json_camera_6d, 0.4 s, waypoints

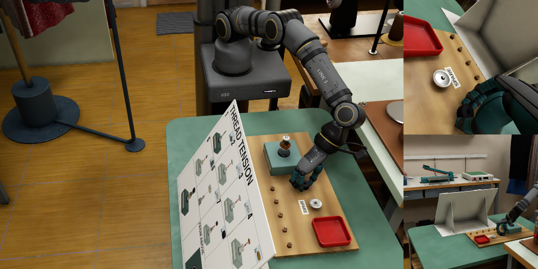R 271 132 1063, 2 74 68, -90 30 -31, 18, tips 13 22 104, 20 53 105, 5 53 105. Base. Camera 840, -2 -74 -67
{"arm": {"position": [0.271, 0.132, 1.063], "rotation": [0.430, 0.604, -0.671, -0.903, 0.302, -0.306], "gripper": 0.018, "thumb": [0.013, 0.022, 0.104], "index": [0.020, 0.053, 0.105], "middle": [0.005, 0.053, 0.105]}, "base": [0.000, 0.000, 0.000]}

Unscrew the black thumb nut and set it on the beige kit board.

{"arm": {"position": [0.271, 0.127, 1.059], "rotation": [0.430, 0.611, -0.665, -0.903, 0.299, -0.309], "gripper": 0.024, "thumb": [0.012, 0.019, 0.104], "index": [0.020, 0.056, 0.105], "middle": [0.005, 0.057, 0.105]}, "base": [0.000, 0.000, 0.000]}
